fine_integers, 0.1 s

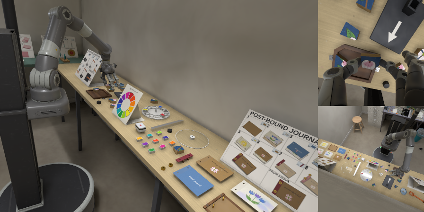R 510 342 95, 11 0 -99, 38 -93 4, 46, tips 0 -37 176, 30 94 176, 0 32 178, -30 94 176. Base. Camera 49 -1183 625, 49 77 -40, 86 -49 12
51020,34235,9542,30576,6011,1642,4572,0,-3679,17576,3034,9433,17627,0,3222,17787,-3034,9391,17592,0,0,0

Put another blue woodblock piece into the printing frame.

49024,36680,8788,30469,3922,530,3084,0,-2686,17385,3034,9428,17632,0,1826,17406,-3034,9399,17585,-1,1,2
